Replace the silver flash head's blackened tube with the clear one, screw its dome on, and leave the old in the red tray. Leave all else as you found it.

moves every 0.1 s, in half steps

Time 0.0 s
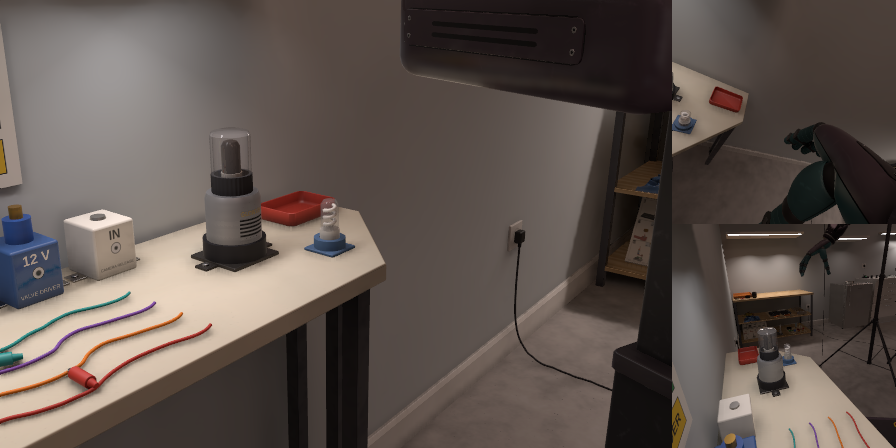C518 R562513513500600500450500586096t515488623i521606624m504606625r487607622l472604602e556391444

R501498497
R501504497
R501514497e500516500
R502532499e500534500
R502550499e501550502
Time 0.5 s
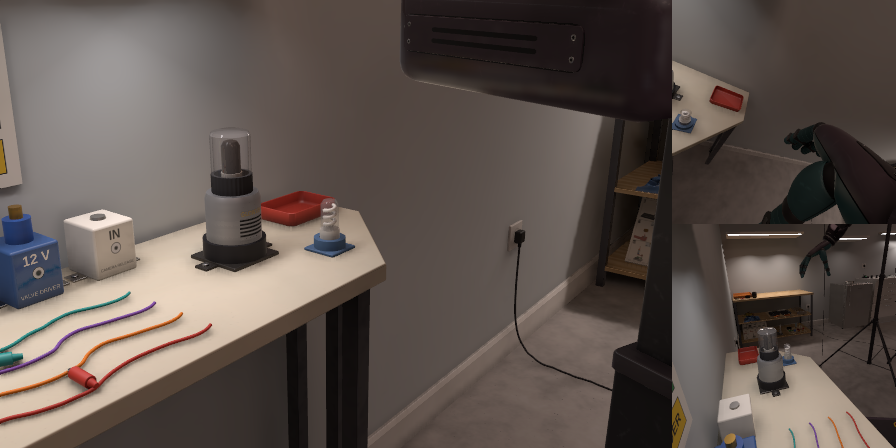C518 R562516513500600500450500586096t515488623i521606624m504606625r487607622l472604602e556393444

R502562499e501558509
R501562497e501558509
R501556497e501554504
R501552497e501552502
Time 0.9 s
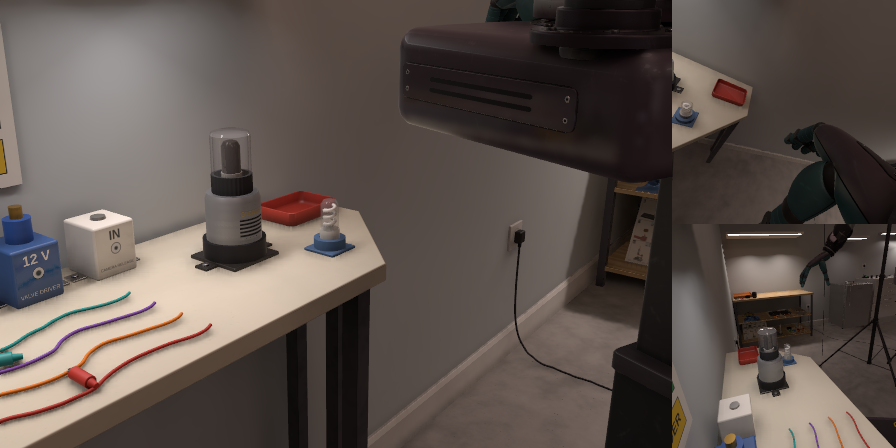C518 R562527513500600500450500586096t515488623i521606624m504606625r487607622l472604602e556403446

R501548497e500550500
R502548499e500550500
R502546499e499550498
R502546499e501550497
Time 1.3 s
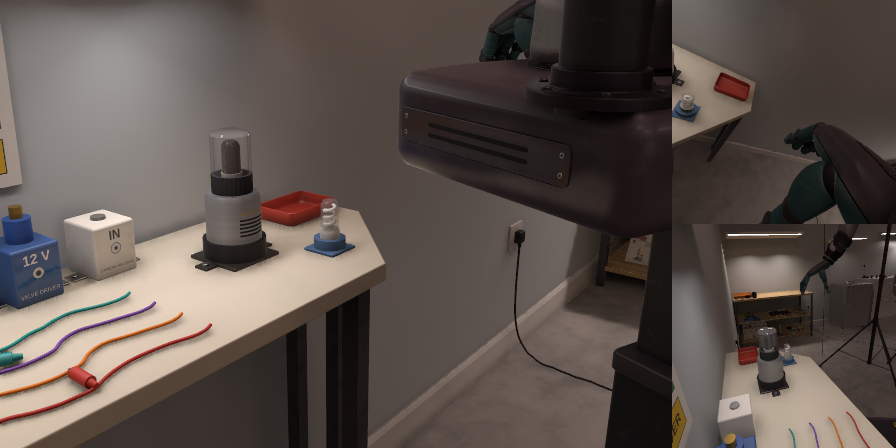C518 R562534513500600500450500586096t515488623i521606624m504606625r487607622l472604602e556412446

R501540497e499546491
R501526497e500534488
hold
hold
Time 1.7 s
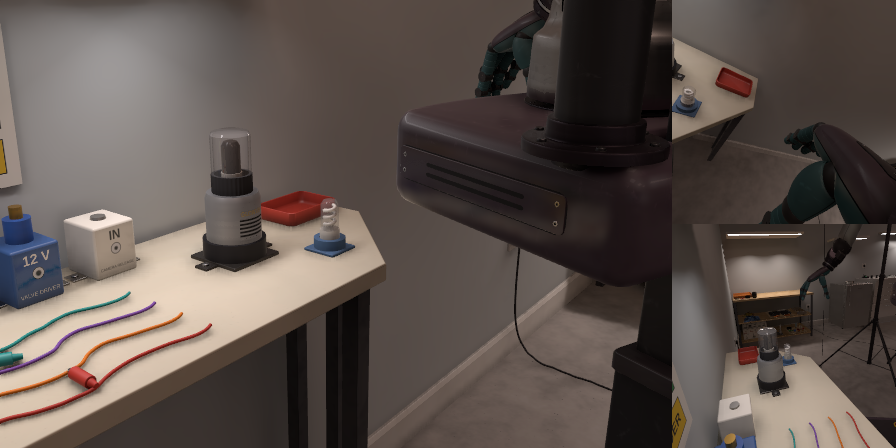C518 R562541513500600500450500586096t515488623i521606624m504606625r487607622l472604602e556418444

hold
hold
hold
Rr500498500
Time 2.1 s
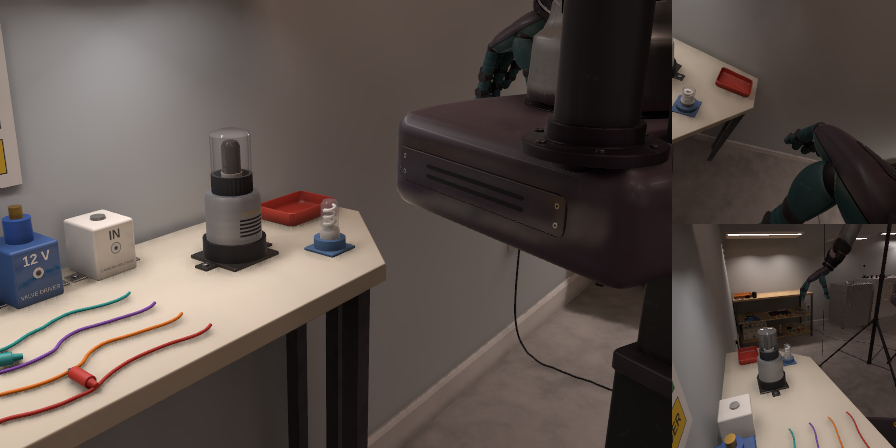C518 R562541513500600500450500586096t515488623i521606624m504606625r487607622l472604602e556418444

Ri501500500m501500500r500475500l501490505
Ri502500500m502500500r501445484l504460505
Rr502440459l507438484
Rr503461446l506447457
